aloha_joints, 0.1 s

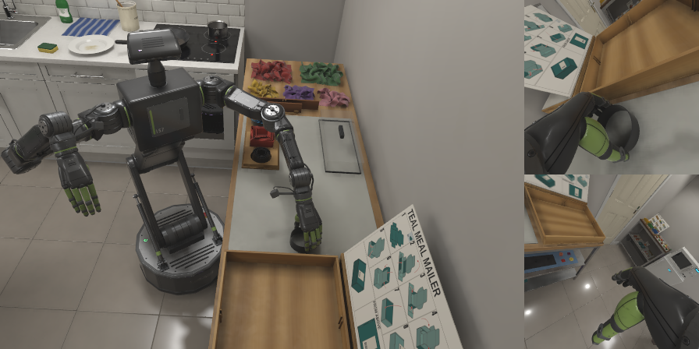R joints 92 72 -48 107 -97 101 -150, 434 -374 308, 0 0 -100, 100 0 0, 96, tips 15 -12 123, 21 106 124, 4 106 125, -13 107 122, -28 104 102. L joints 91 25 -108 44 98 -41 10, 720 225 41, 1 0 -100, -98 20 -1, 86, tips 15 2 125, 21 -100 126, 4 -98 125, -13 -95 121, -28 -95 107. Torso joints 411. Base. Camera 1324 -383 1140, -60 41 -69, 53 85 5
[1.595, 0.429, -1.888, 0.775, 1.702, -0.721, 0.174, 0.89, 0.015, 0.002, 0.125, 0.021, -0.100, 0.126, 0.004, -0.098, 0.125, -0.013, -0.095, 0.121, -0.028, -0.095, 0.107, 1.610, 1.254, -0.840, 1.864, -1.702, 1.762, -2.611, 1.00, 0.015, -0.012, 0.123, 0.021, 0.106, 0.124, 0.004, 0.106, 0.125, -0.013, 0.107, 0.122, -0.028, 0.104, 0.102, 0.411, 0.000, 0.000, 0.000]

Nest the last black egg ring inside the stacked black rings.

[1.608, 0.433, -1.897, 0.782, 1.711, -0.726, 0.176, 0.74, 0.015, -0.009, 0.126, 0.021, -0.095, 0.127, 0.004, -0.089, 0.125, -0.013, -0.095, 0.121, -0.028, -0.096, 0.107, 1.608, 1.256, -0.840, 1.865, -1.701, 1.760, -2.610, 1.00, 0.015, -0.012, 0.123, 0.021, 0.106, 0.124, 0.004, 0.106, 0.125, -0.013, 0.107, 0.122, -0.028, 0.104, 0.102, 0.411, 0.000, 0.000, 0.000]
